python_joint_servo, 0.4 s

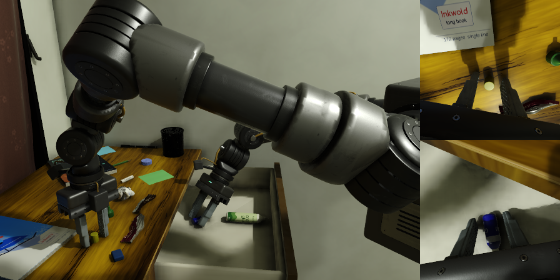R joints 80 -14 -101 46 -42 15 -112, 592 206 19, 4 62 -79, 100 -6 0, 42. L joints -52 136 22 87 -51 27 141, 531 516 125, 0 1 -100, 25 -97 0, 36. Torso joints 535. Camera -111 691 544, 75 -57 -32, -61 -79 -2
right.servo_j([1.389, -0.236, -1.761, 0.796, -0.733, 0.258, -1.957])
right.gripper.move(0.042)
left.servo_j([-0.915, 2.367, 0.377, 1.523, -0.891, 0.476, 2.467])
left.gripper.move(0.036)
torso.move(0.535)

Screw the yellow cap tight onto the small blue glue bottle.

right.servo_j([1.385, -0.242, -1.765, 0.784, -0.729, 0.259, -1.959])
left.servo_j([-0.917, 2.366, 0.377, 1.522, -0.889, 0.475, 2.467])
